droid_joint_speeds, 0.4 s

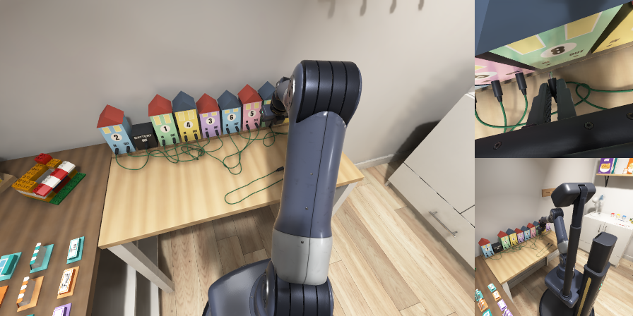R joints 22 42 72 13 43 -28, 635 -190 60, 42 -1 -91, -2 -100 0, 11. Torso joints 326. Base. Head -16 48. Camera 17 130 601, 64 -19 -74, -28 -96 0

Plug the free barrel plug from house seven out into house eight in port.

[0.00, 0.04, -0.01, 0.03, -0.02, -0.05, 1.00, 0.000, 0.000, 0.000, 0.000, 0.00, 0.00]
